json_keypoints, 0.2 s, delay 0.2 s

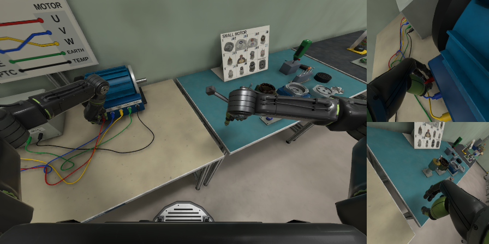R 455 -195 143, 5 6 -100, 78 -62 0, 21, tips 15 28 124, 24 64 125, 6 65 125, -10 40 66, -21 39 60. L 534 413 55, 16 -12 -98, 43 -88 18, 5, tips 13 -36 123, 24 -58 125, 1 -54 124, -10 -42 57, -22 -41 51. Base. Head 0 52. Camera 97 0 583, 62 0 -79, 0 -100 0
{"right": {"points": [449.8, -201.8, 262.5, 439.1, -181.7, 142.9, 471.4, -207.4, 142.8], "thumb": [14.8, 28.4, 124.2], "index": [23.5, 64.5, 125.4], "middle": [6.3, 64.8, 125.3], "ring": [-9.8, 40.2, 65.9], "little": [-21.4, 38.7, 59.7]}, "left": {"points": [515.4, 428.0, 172.1, 539.6, 402.0, 56.8, 528.8, 424.1, 52.3], "thumb": [12.9, -35.9, 123.3], "index": [23.8, -58.1, 125.0], "middle": [0.8, -53.8, 124.2], "ring": [-10.4, -41.9, 56.5], "little": [-21.7, -41.5, 51.0]}, "base": [0.0, 0.0, 0.000], "head": [0.001, 0.901]}

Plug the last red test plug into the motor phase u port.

{"right": {"points": [449.9, -201.8, 262.4, 439.2, -181.6, 142.8, 471.5, -207.3, 142.7], "thumb": [15.0, 28.4, 124.2], "index": [23.1, 64.8, 125.4], "middle": [5.9, 64.9, 125.3], "ring": [-9.9, 40.2, 65.7], "little": [-21.0, 39.2, 59.4]}, "left": {"points": [524.1, 431.1, 174.2, 549.6, 407.7, 58.9, 541.0, 425.7, 55.1], "thumb": [18.7, -66.5, 108.4], "index": [20.7, -41.5, 118.0], "middle": [5.4, -39.9, 116.5], "ring": [-10.4, -42.9, 55.5], "little": [-21.3, -41.7, 50.6]}, "base": [0.1, 0.0, 0.000]}
